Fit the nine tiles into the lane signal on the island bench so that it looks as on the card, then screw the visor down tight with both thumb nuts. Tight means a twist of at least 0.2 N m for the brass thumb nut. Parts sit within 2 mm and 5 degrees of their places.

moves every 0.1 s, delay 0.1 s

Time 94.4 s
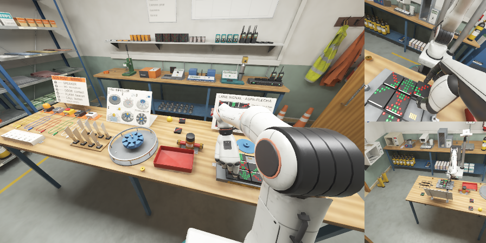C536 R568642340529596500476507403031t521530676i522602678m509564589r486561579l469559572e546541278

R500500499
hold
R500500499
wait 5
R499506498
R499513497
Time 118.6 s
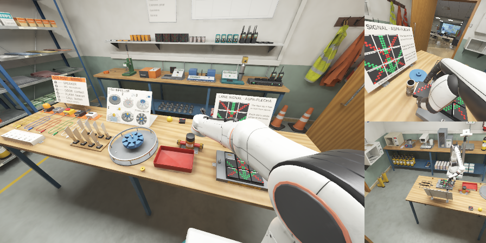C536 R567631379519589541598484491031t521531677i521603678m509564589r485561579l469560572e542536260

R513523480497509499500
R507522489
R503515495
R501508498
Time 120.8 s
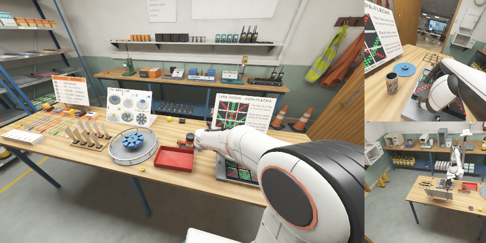C536 R573647368524590536596483477031t521531677i521603678m509564589r485561579l469560572e541537266

R499502497506499499500
R499502497506500499500
hold
R500501499
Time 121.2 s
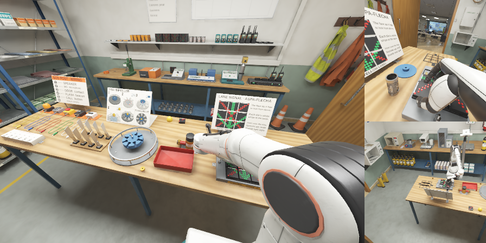C536 R573648368526586543596483476031t521532677i521604678m509564589r485561579l469560572e541537265

R501501499
hold
hold
Rt501507499i501492499
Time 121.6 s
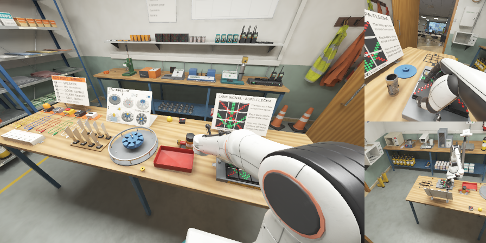C536 R573648368527586544595483476031t521532677i522604678m509564589r485561579l469560572e541537265

Rt499500500i500499500
Rt500499500i500501500
Rt500499500i500502500
Rt500498500i500502500
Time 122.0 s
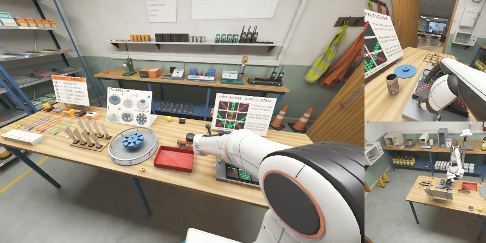C536 R573648368527586544595483476033t521530677i522605678m509564589r485561579l469560572e541537265

Rt500497500i500503500
R501500499t501493500i500506500m500499506r500497504l501497503
Ri499507500m500499508r501496505l500498504
Rt500496500i499506500m500499508r500500507l501497508
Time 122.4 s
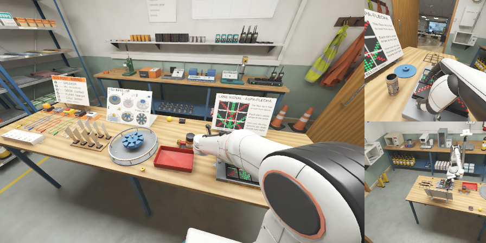C536 R573648368526586544596483476040t521525677i522610678m509563592r485559582l469558574e541537265

Ri500501500m500500508r500499505l501499505
Ri500499500m499499508
Ri500497500r500500503l500500502
R500493500r500501504l500500502
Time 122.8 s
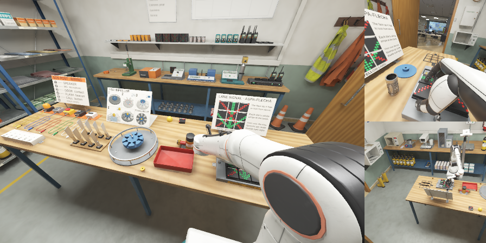C536 R573648368526586544596483476043t521523677i521612678m509562603r486557588l469556580e541537265

R500483499i500498500m500500501r500500503l500500502
R500481499r500500503l501500502
R501490499r500499502l501500502
Rr500499502
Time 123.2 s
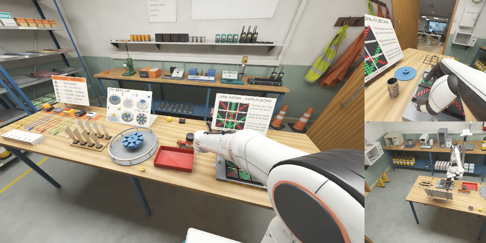C536 R573642368526586544596483476042t521523677i521610678m508562605r486558592l469556583e541536261

Rl501499502
hold
R498495502500499500500t500496500i500503500
R495488507500497500500
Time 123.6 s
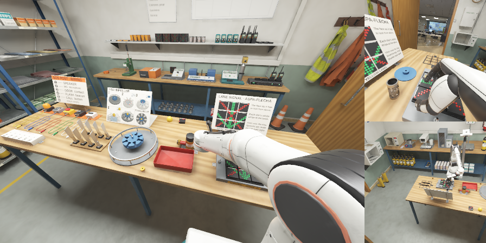C536 R573642368526586544596483476042t521523677i521610678m508562605r486557594l470555585e541536261

R489484516500494500500t500497500
R481484528501490501500
R474487539502485502500
R470489544502481502500
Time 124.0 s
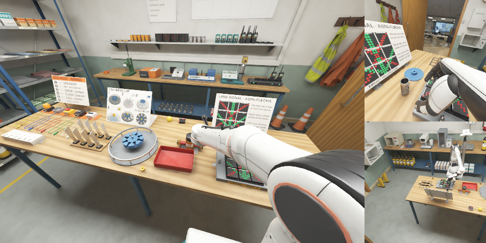C536 R566636378520586547598484487047t521519677i521613678m508562605r486557594l470555585e541536261

R468490548502477502500
R468491549503475502500
R468491549503474503500
R467492550503472504500
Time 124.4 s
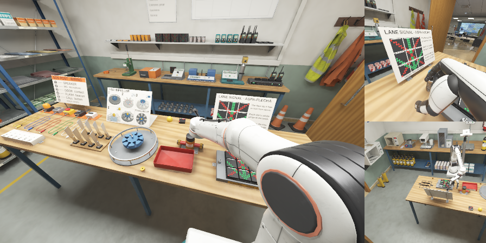C536 R551632400501585552597487521047t521519677i521613678m508562605r486557594l470555585e540537265

R469492550502472504500
R469492550502472505500
R472492545502475505500
R478493536502479504500
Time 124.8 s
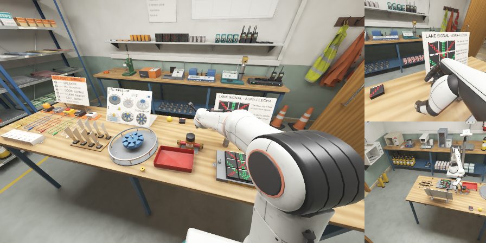C536 R535629422475584548581492558047t521519677i521613678m508562605r486557594l470555585e540539274

R483493529502483503500
R488494522502488502500
R490495518502490502500
R492496515501492502500
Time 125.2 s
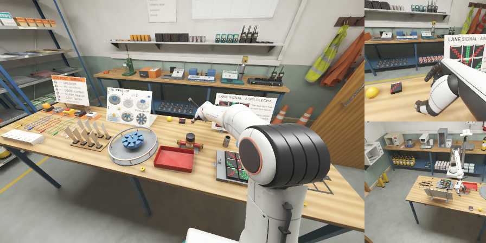C536 R527628434462583541566493575047t521519677i521613678m508562605r486557594l470555585e541543283

R493496515501493502500
R492497514501492502500
R491498514501492501500
R491498515501492501500
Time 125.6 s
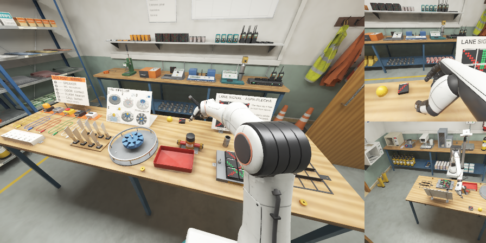C536 R523626441456582536557494582047t521519677i521613678m508562605r486557594l470555585e542546289

R489498518500491502500
R488499521500490502500
R484501525500489502500
R480503531500486503500
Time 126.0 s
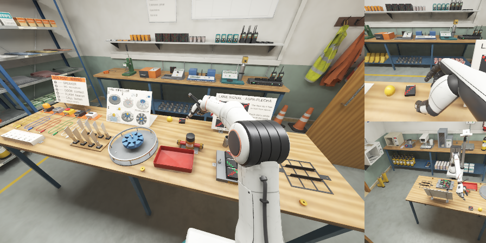C536 R517626449450582529545495589047t521519677i521613678m508562605r486557594l470555585e542551298

R478507534500485503500
R479512533500486503500
R481519529501488503500
R486527523501489503500
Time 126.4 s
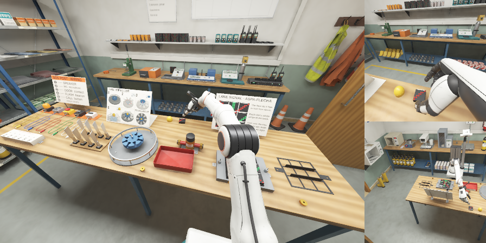C536 R507631463443581516524498597047t521519677i521613678m508562605r486557594l470555585e542567315

R490532517501491503500
R495533510501495503500
R498529504
R500522500501500502500
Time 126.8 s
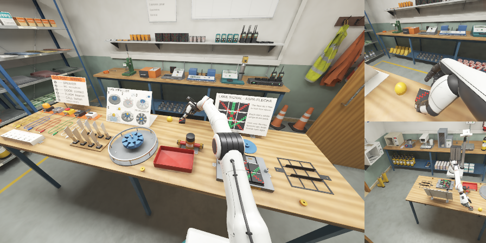C536 R503644469440580509513499599047t521519677i521613678m508562605r486557594l470555585e543586326

R500514499
R501506499
hold
hold
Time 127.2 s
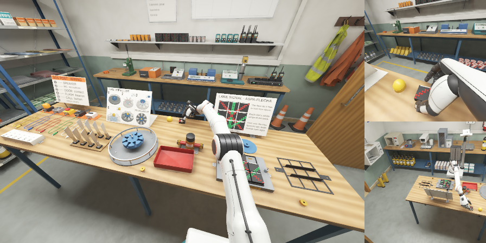C536 R503650469439579509513498599047t521519677i521613678m508562605r486557594l470555585e543588328

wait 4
R501498498
hold
hold
hold
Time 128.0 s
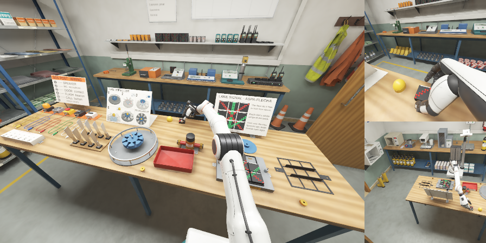C536 R503650469439579509513498599047t521519677i521613678m508562605r486557594l470555585e543588327

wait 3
R500506499
R500513500501500499500t500505500i500497500
R500515500t500510500i500492500
R500510500t500513500i500488500
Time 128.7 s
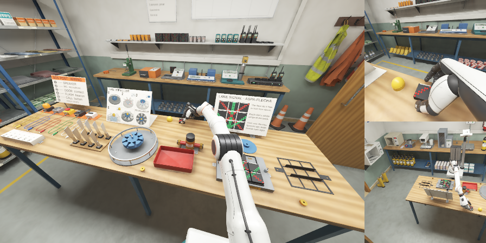C536 R503654470440579510513498599044t521522677i521612678m508562605r486557594l470555585e543589328

R501505500t500511500i500488500
R501502499t500503499i500496499r500500499l500500499
R501501498t501507498i501493498m500500496r500501496l500501497
Rt501513497i502487497m500500495r500500496l501500496
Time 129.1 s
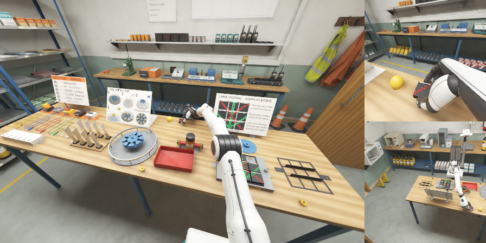C536 R503656470440579510513497599032t521530677i521604678m509562605r486557593l470555584e543590328

Rr500500496l501501496
Rt500514498i501486498m500500496r500500496l501501496
Rm500500496r500500496
R500499499500499500500m500500496r500501496l501501497
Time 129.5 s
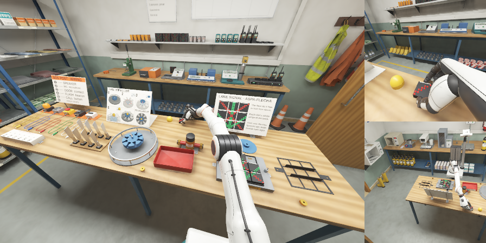C536 R503657470440579510513497599030t522531676i522603678m509562599r486557587l470557579e543590328

Rm500500496r500501496l500501497
Rm501500496r500501496l500501497
R501498499m501500496r499501496l500501497
R501490498m500501496l500501497
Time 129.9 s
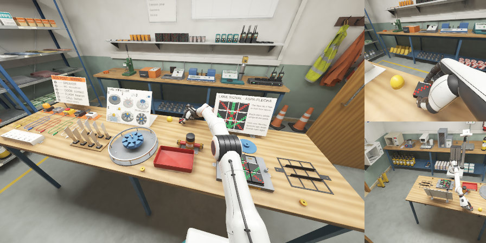C536 R503657470440579510512497599030t522531676i521603678m509562593r486558583l470558575e543591329

R501479497r499502498
R505465492
R510458485499501500500m500501499r500502499
R517460473
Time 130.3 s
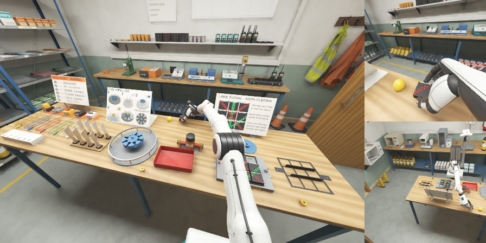C536 R504647468440579510513497599030t521531676i521603678m509563590r486560580l469559573e543586326

R523467462498500499500
R529475454497500499500
R532481449497501499500
R534487446496501499500
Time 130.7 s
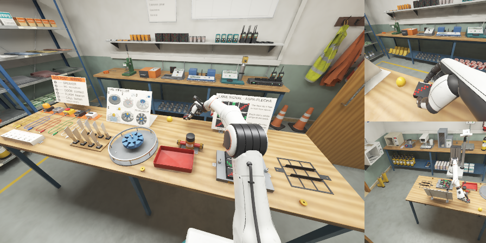C536 R514634451441580510515499599031t521531676i521603678m509564589r486560580l469559572e547565313

R534490446496500499500
R535493447496499499500
R537494448495499499500
R538494450495500499500
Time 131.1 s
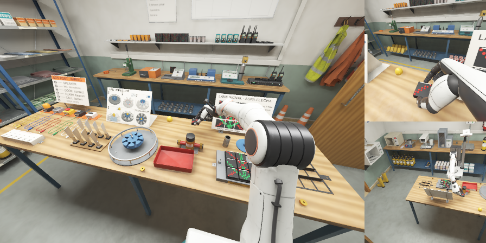C536 R529630429442581509518502598031t521531676i521603678m509564589r486560580l469559572e551549294

R540494450495500499500
R542494452495500499500
R544494454495500499500
R547494455495500499500
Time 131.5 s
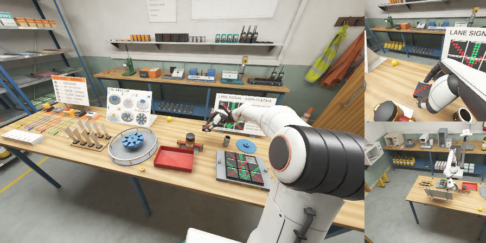C536 R546628408443582506520507598031t521531676i521603678m509564589r486560580l469559572e553541279

R548494457495500499500
R548495460495500500500
R551495460495500500500
R551495463496500499500
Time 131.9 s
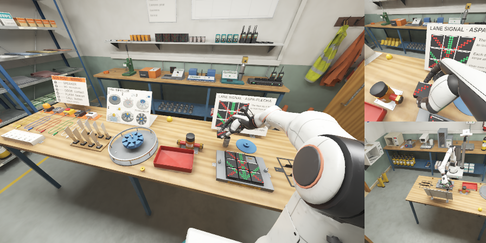C536 R567626389443582503522512597031t521531676i521603678m509564589r486560580l469559572e555538268

R553496464496500499500
R553500464496500499500
R552505465496500499500
R548512467496500500500
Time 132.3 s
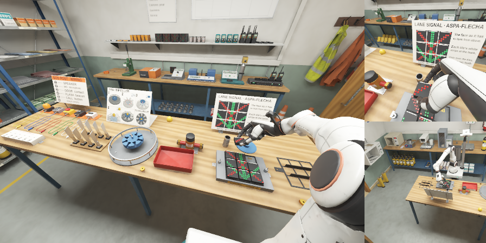C536 R589626373444583501524515596031t521531676i521603678m509564589r486560580l469559572e558538264

R542519472497500500500
R528526481
R515528489
R506525495498500499500
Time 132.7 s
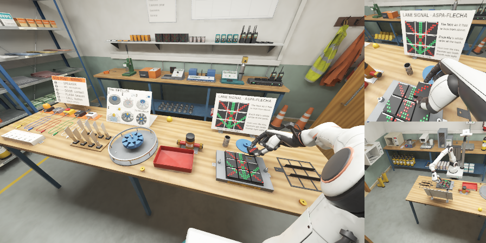C536 R604635363444583499525518595031t521531676i521603678m509564589r486560580l469559572e565539266

R502518498
R500508499
hold
hold
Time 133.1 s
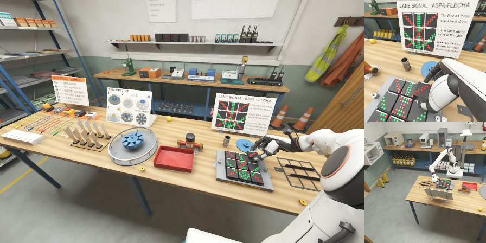C536 R606641362444583498525519595031t521531676i521603678m509564589r486560580l469559572e568541268

hold
R499499500
hold
R499499500
R498499500
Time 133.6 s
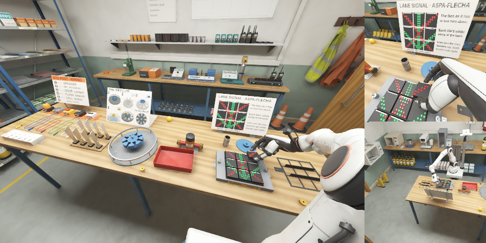C536 R605641362444583498525519595031t521531676i521603678m509564589r486560580l469559572e568541268

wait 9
R500499499
hold
hold
hold
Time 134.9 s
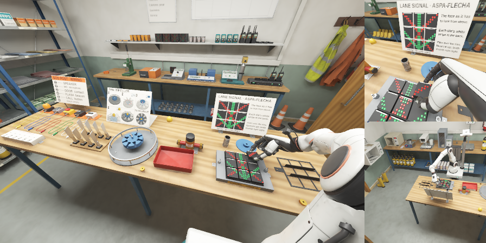C536 R605641363444583498525519595031t521531676i521603678m509564589r486560580l469559572e568541268

R500508499501500501500
R501515498502500501500
R501515498
R500508499
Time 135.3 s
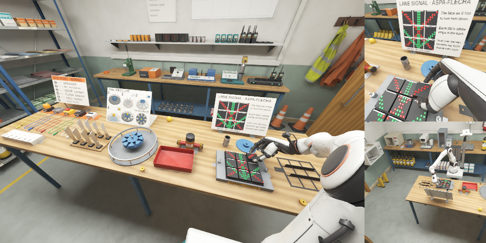C536 R605646362443582499524518595031t521531676i521603678m509564589r486560580l469559572e569541269

R499503501
R498501502
R499501501501500503500
R501501500502501506500
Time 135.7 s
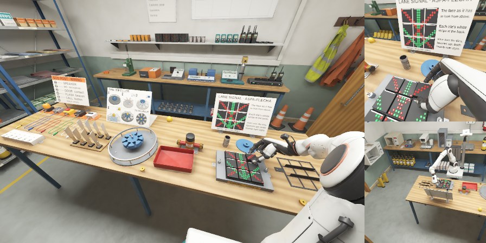C536 R605647363443582499524518595031t521531676i521603678m509564589r486560580l469559572e570542270

R502502499502501506500
R502502499501500505500
R501502499
hold
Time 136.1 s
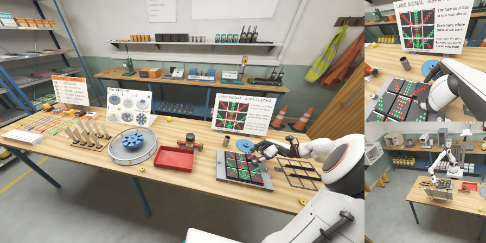C536 R606648363436577501523518596031t522530677i521602678m509564589r486560580l469559572e574544272

Rt499514497r500501499
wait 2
Rt499507499i501493499
Rt500500501i500500501r500499500
Rt500499500i500501500
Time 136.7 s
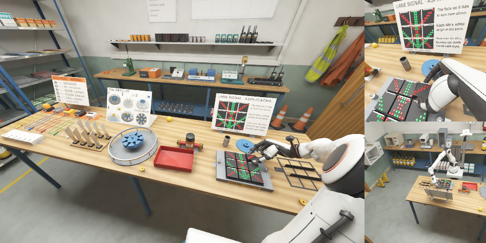C536 R606648363436577501523518595032t522530676i521603678m509564589r486561579l469559572e574544272

R499500499t500499500i500501500
Rt500498499i500502499
Rt500497500i500503500
Rt499493500i500506500m500499506r500499505l500500503
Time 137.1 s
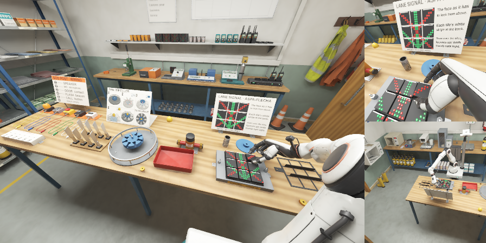C536 R606648363436577501523518595035t523528676i521605678m509564589r486560580l469559572e574544272

Rt498493500i500504500m500498510l500498504
Rm500498511r500496506l501497508
Rt499499500m500500508r500498508l501498507
Rt500501500m500500506
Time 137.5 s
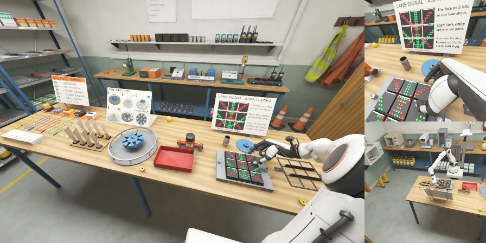C536 R606648363436577501523518596043t521521676i521609678m509561600r486557586l469556579e574544272

R500498499t500502500i500501500r500501505l500500502
R500493499r500500503l500500502
R500483499
R500481499m500500501l501500502
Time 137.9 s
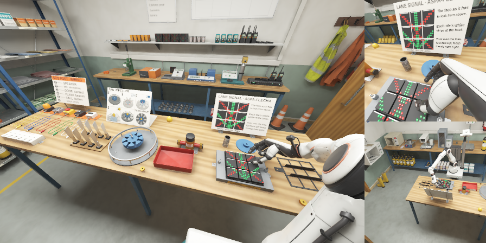C536 R606646363436577501523518596042t521522676i521610678m509561605r486557593l469556583e574544271

R499490499
R499498500
hold
hold
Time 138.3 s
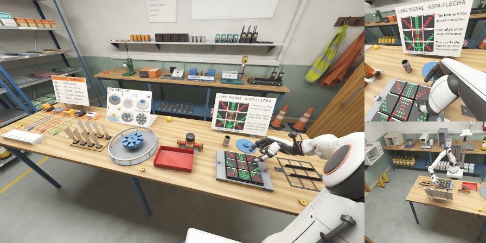C536 R606642363437577501524518596042t521523676i521610678m509561606r486557593l470556584e572543270

R505493497t500495500i500506500
R513486495501500499500t500494500
R526487491502500498500
R538493488503499498500
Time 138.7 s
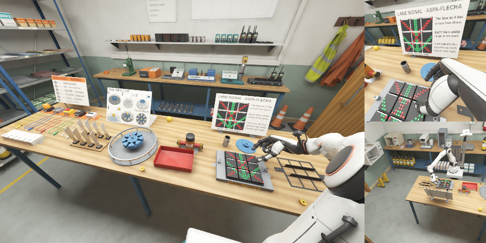C536 R610639362437578502524517596049t521518676i521615678m509561606r486557593l470556584e573543269

R548498485503499498500
R554500483504499497500
R555502483505499496500
R556504482505499496500
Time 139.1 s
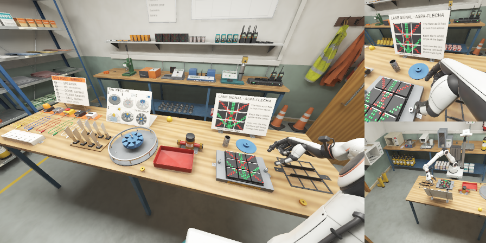C536 R632638355441580506523510597050t521517676i521616678m509561606r486557593l470556584e582547270

R556505482504500496500
R555506482504500496500
R550508484504499496500
R544510486504499496500
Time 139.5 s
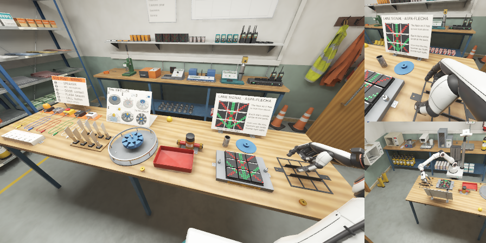C536 R657641348445583510522502597050t521517676i521616678m509561606r486557593l470556584e596556270

R535512489503500497500
R525513492
R513513496
R504511498
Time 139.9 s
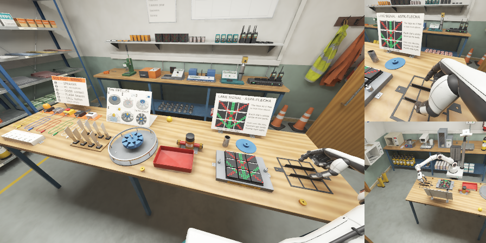C536 R671647343448584513522499598050t521517676i521616678m509561606r486557593l470556584e607566269

R500506499
hold
hold
hold
hold
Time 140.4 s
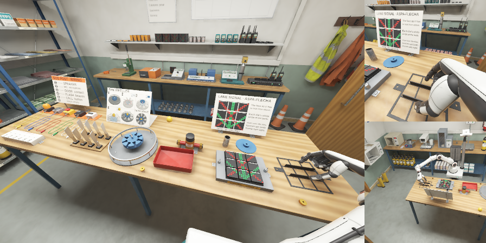C536 R672649343448584513522498598050t521517676i521616678m509561606r486557593l470556584e609568269

hold
R498499500
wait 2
R499499500
hold
R499500500
R500507500501500499500
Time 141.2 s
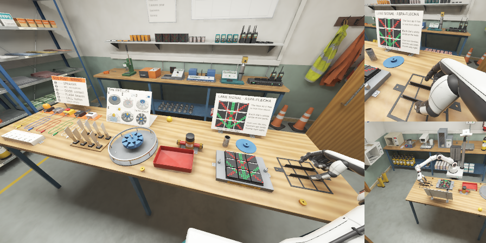C536 R672649344448585513522499598050t521517676i521616678m509561606r486557593l470556584e609568270

R501514501501500498500t500506500i500497500
R501516501501500498500t500511500i500491500
R500512501t500513500i500488500
R499507499t501500500i500499500
